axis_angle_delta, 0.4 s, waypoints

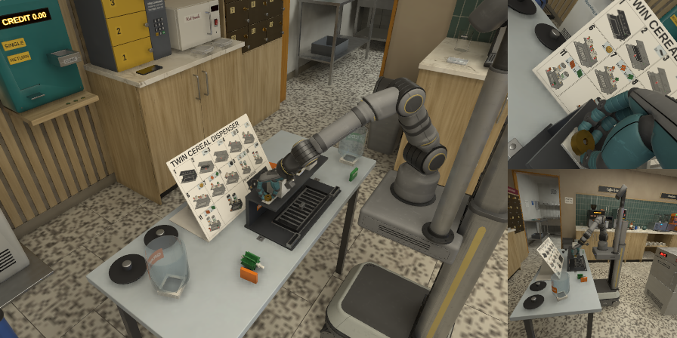R 418 370 156, 0 1 -100, 99 14 0, 11, tips 4 28 102, 22 52 105, 5 52 104. Base. Camera -77 1111 887, 49 -66 -57, -81 -59 -1

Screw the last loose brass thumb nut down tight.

position: 0.0 0.0 0.1; rotation: -0.75 -0.14 -0.65 0.7; gripper: 0.0; thumb: 0.9 0.9 -0.2; index: -0.2 -0.5 -0.1; middle: 0.1 -0.4 -0.1
base: 0.0 0.0 0.0
